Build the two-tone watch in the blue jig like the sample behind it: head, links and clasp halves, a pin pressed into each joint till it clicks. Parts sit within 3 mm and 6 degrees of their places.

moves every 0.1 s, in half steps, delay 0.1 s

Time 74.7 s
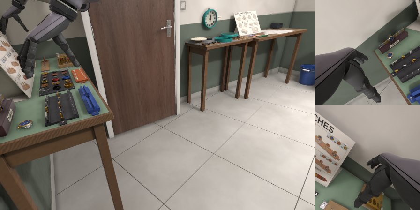C528 R287520549500600500412500452096t515488623i526605624m505606625r484606622l460602603e385486582 L430533374500600500588500548096t515512623i526395624m505394625r484394622l460398603e523477425

hold
B497500494
B491501481
B486501469
B486501470
B491501482
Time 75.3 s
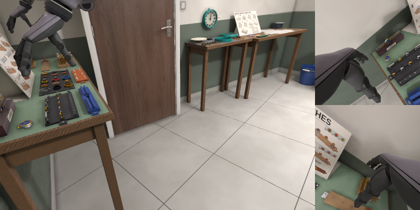C528 R293520562500600500409500458096t515488623i526605624m505606625r484606622l460602603e390486587 L424533378500600500591500542096t515512623i526395624m505394625r484394622l460398603e520477424

B497500494
B500500499
B499500497
B498500495
B497500493
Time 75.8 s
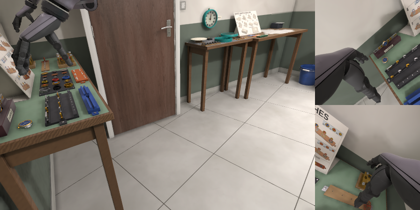C528 R295520567500600500408500460096t515488623i526605624m505606625r484606622l460602603e395486591 L422533380500600500592500540096t515512623i526395624m505394625r484394622l460398603e519477423

B496500492
B495501490
B494501488
B494500487
B494500486
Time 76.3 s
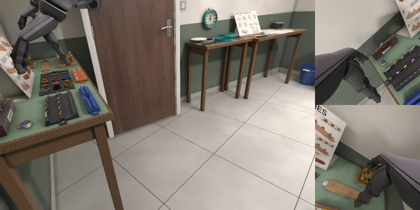C528 R299520574500600500407500464096t515488623i526605624m505606625r484606622l460602603e400486594 L419533383500600500593500536096t515512623i526395624m505394625r484394622l460398603e518477422

B493500485
B493501484
B492501483
B492501483
B492500483
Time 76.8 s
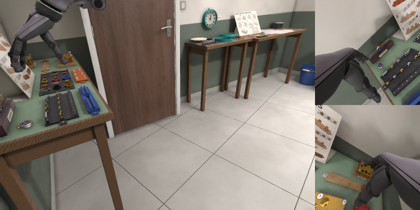C528 R306520586500600500405500469096t515488623i526605624m505606625r484606622l460602603e407486600 L414533388500600500595500531096t515512623i526395624m505394625r484394622l460398603e515477421

B492500483
B492501482
B492501482
B492501483
B492500484
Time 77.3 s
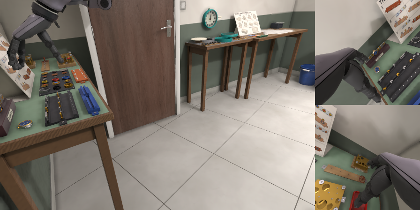C528 R314520598500600500403500476096t515488623i526605624m505606625r484606622l460602603e416486605 L409533393500600500597500524096t515512623i526395624m505394625r484394622l460398603e512477420

B493500484
B493500485
B493501486
B494501487
B495501488
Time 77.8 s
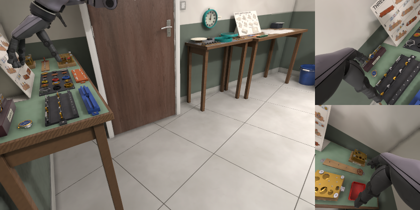C528 R322520608500600500402500481096t515488623i526605624m505606625r484606622l460602603e425486610 L405533399500600500598500519096t515512623i526395624m505394625r484394622l460398603e509477419

B495500489
B495500491
B496500492
B497500494
B498500495
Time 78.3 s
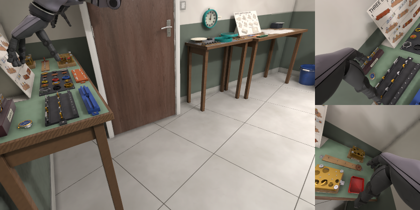C528 R328520615500600500401500485096t515488623i526605624m505606625r484606622l460602603e430486612 L403533402500600500599500515096t515512623i526395624m505394625r484394622l460398603e507477418

hold
hold
B500500499
B499500497
B498500496
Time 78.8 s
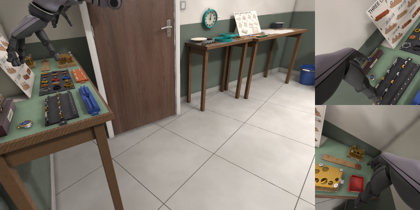C528 R329520616500600500401500486096t515488623i526605624m505606625r484606622l460602603e432486613 L402533403500600500599500514096t515512623i526395624m505394625r484394622l460398603e507477418

B497500495
B497500494
B497501492
B496501492
B496500492
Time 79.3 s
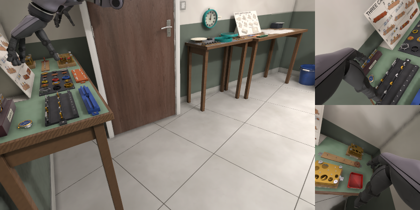C528 R332520620500600500401500488096t515488623i526605624m505606625r484606622l460602603e435486614 L401533405500600500599500512096t515512623i526395624m505394625r484394622l460398603e506477418

B496500492
B497500492
B497500494
B498500495
B498500496
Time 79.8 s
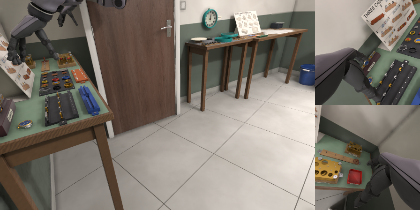C528 R337520624500600500400500491096t515488623i526605624m505606625r484606622l460602603e439486616 L399533408500600500600500509096t515512623i526395624m505394625r484394622l460398603e504477418

hold
hold
hold
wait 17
Lm500512501r501507501l500501500
Lm500543488r503533498l504518506
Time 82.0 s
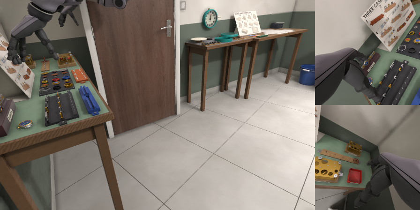C528 R337520625500600500400500491096t515488623i526605624m505606625r484606622l460602603e440486616 L399533408500600500600500509096t515512623i526395624m505394625r484394622l460398603e504477418

Lm500558464r505561474l510548499
Li500501500m500542455r504553453l512560473
Lm500518467r501527451l508540454
Ll502514461
Li500499500m500502493r500501490
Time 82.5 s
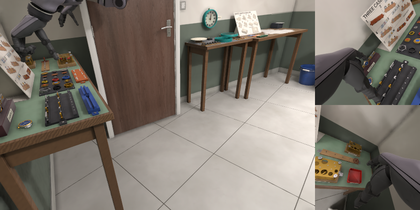C528 R337520625500600500400500491096t515488623i526605624m505606625r484606622l460602603e440486616 L399533408500600500600500509071t515512623i526396625m505456580r489460572l473463570e504477418

Lm500500496r500500496l500500494
Rm500499500 Lm500500497r500500498
Rm500488501r501494501l500499500
Rm500457488r503467498l504482506
Rm500443464r505439474l510452499
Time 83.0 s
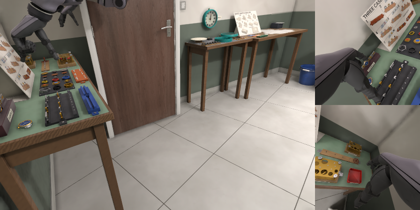C528 R337520625500600500400500491096t515488623i526605624m505597626r484601623l461600604e440486616 L399533408500600500600500509071t515512623i526395625m505457574r489460566l473463560e504477418

Ri500499500m500458455r504447453l512440473
Rm500482467r501473451l508460454
Rl502486461
Rm500498493r500499490
Rm500500496r500500496l500500494
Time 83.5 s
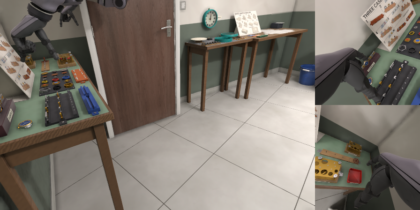C528 R337520625500600500400500491071t515488623i526604624m505543578r489540569l473537563e440486616 L399533408500600500600500509071t515512623i526395625m505457574r489460566l473463560e504477418

R502498491497496500500t500503501i499493501m500500497r500500498 L498502499500496500500t500497501i500503501
R501496471492488501500t500506501i499489501 L496506495501486498500t500494501i499507501
R500494446486480502500t500509501i499488501 L492510487504474495500t500491501i499509501
R502492422480472503500t500510500i499490500 L488514479504462495500t500490500i499510500
R505490409476466505500t500510500i499490500 L486516475504454495500t500490499i499509498
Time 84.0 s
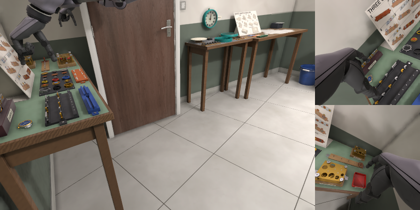C528 R338519617499600493402498481057t515496624i525592626m505543574r489540566l473537560e440487616 L398534406502600502597498522059t515504624i525404626m505457574r489460566l473463560e502480420

R508488404474464505500t500510500i499490500 L485520474505448494500t500490494i499510494
R508488404474464505500t500511500i499489500 L484520471503444492500t500490489i499509489
R507488406472466507500t500511500i499489500 L483518473502442494500t500492489i500504493
R508490404471468509500t500511500i499489500 L485520474501442496500i500504493
R510492405471470509500t500510500i499490500 L485520474501442496500t500498499i500502499
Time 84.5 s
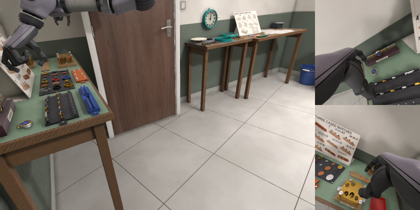C528 R340516590500595469413485452032t515512624i523575626m505543574r489540566l473537560e440488612 L394540399505600508574491567036t515488613i524418616m505457574r489460566l473463560e491489430

R510492405470472510500t500508500i500495500 L483518473500442497500t500493500i499508498m500500498r500500498l500499498
R508490404470472510500t500508500i500496500 L481518471497442498500t500498497i500502497m500499500r500500501l500499500
R508490404470476510500t500500499i500496499 L483520473497442498500t500496499i500503499m500500499r500500499l500500499
R508490404467478511500t501510498i499486496m500500498r500500498l500501498 L481520471496442499500t501493498i500506498m500500497r500500497l500500498
R509492407467482511500t500501500i500499500m500501500r500499500l500501500 L481518471494444498500t500502499i500498499m500500501r500500501l500500501
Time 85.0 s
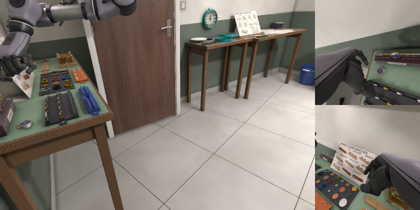C528 R343513563502584445429462440016t515523624i522564625m505543574r489540566l473537560e438489603 L389545391502599510529490595027t516483611i523424612m505456573r489460565l473462559e475492439

R507492406467484508500t499502501i500504501m500500501r500500501 L481520471491442498500r500500502
R507492406467486508500t499500500i500503501m500500501r500500501l500500501 L483520473488446499500
R509492407467488508500t500511498i499490497m500500498r500501498l500500498 L488520479488452499500
R510494415471492506500t500501500i500502500m500500499r500500499l500499500 L492516484490460500500
R507496433476494505500m500500501r500500501 L494512488493470500500
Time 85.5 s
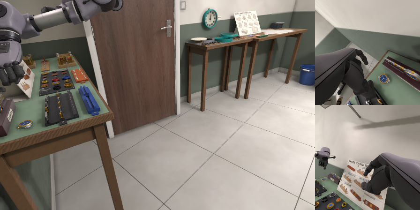C528 R346510537505564423441440446005t515531623i521558624m505544573r489540565l473538558e436490592 L386550384500600502480498598031t515485610i524422611m505456574r489460566l473462560e454488445

R505498456485496504500r500500501 L496508492496480499500
R503498482m500500501
R502500497498500499500
hold
hold
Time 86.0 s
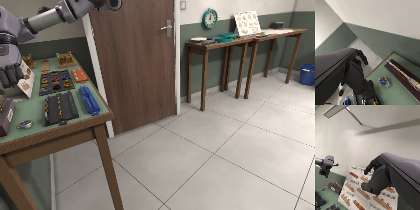C528 R347509529506556418443434451013t515527624i522566625m505544575r489540566l473537559e436490587 L385552383500600500468500595031t515485610i524422611m505456574r489460566l473462560e447484446

R499504502 L500502500
R500514500e500514500 L500514500e500516500
R500530500e500534500 L500532500e500534500
R502546501e500544500 L502546501e499544502
R502552501e499542502 L500552500e496540502
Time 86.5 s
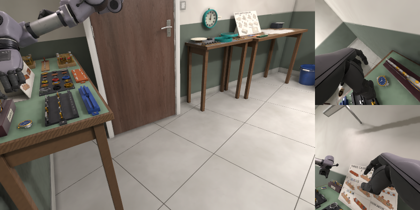C528 R347514529506556418443434451013t515527624i522566625m505544575r489540566l473537559e436493587 L385557383500600500468500595031t515485610i524422611m505456574r489460566l473462560e447488446

R500548500e497540500 L498548499e496540502
R498544499e500542500 L500542500e499542502
R500542500e500542500 L500542500e500542500
R500540500e500542500 L500542500e500542500
R500530500e502542501 L500530500e504544498
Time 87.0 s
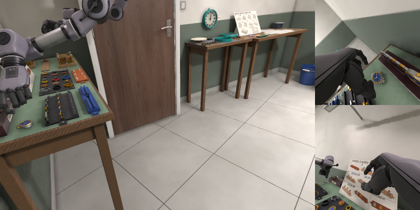C528 R347527529506556418443434451013t515527624i522566625m505544575r489540566l473537559e436504587 L385570383500600500468500595031t515485610i524422611m505456574r489460566l473462560e446499446

R500516500e502532501 L500516500e507534498
R500504500
L498500499
hold
hold
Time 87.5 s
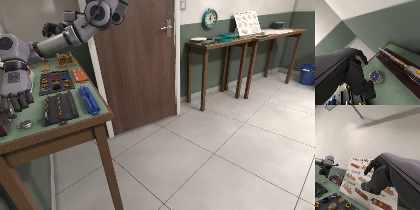C528 R347530529506556418443434451013t515527624i522566625m505544575r489540566l473537559e436511587 L385572383500600499468500595031t515485610i524422611m505456574r489460566l473462560e447505446

L502512501
L502520501
L500524500498500499500
L500520500
L500512500
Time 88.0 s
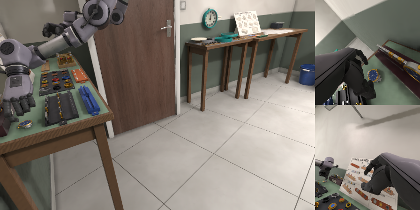C528 R347530529506556418443434451013t515527624i522566625m505544575r489540566l473537559e436510587 L385576383501600499468501595031t515485610i524422611m505456574r489460566l473462560e445504447

hold
hold
L500500500
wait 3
L501514498
L504526498
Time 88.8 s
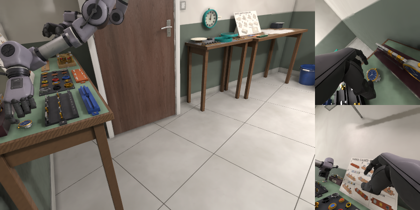C528 R347530529506556418443434451013t515527624i522566625m505544575r489540566l473537559e436511587 L385578383501600499468501595031t515485610i524422611m505456574r489460566l473462560e444504447

L501528498
L500524500
L500520500
L500518500
L500510500
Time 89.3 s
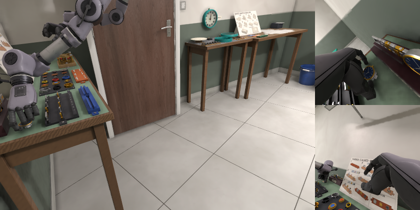C528 R347530529506556418443434451013t515527624i522566625m505544575r489540566l473537559e436511587 L386584382501600499468501595031t515485610i524422611m505456574r489460566l473462560e439500447

hold
hold
Lt501498499i500502499
Lt501495499i500505499
hold
Lt500496500i500505500
